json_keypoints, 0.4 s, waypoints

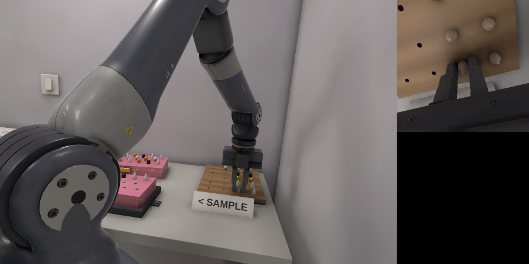R 544 -39 890, 1 0 -100, 40 -92 0, 18. Base. Camera -51 -260 1174, 83 52 -19, 54 -84 6
{"arm": {"points": [543.3, -39.4, 1010.1, 536.5, -21.5, 890.1, 551.6, -56.3, 890.1]}, "base": [0.0, 0.0, 0.000]}

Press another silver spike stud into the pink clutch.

{"arm": {"points": [543.0, -40.1, 1015.4, 540.1, -30.2, 895.5, 548.2, -48.8, 895.4]}, "base": [0.7, -0.3, 0.000]}
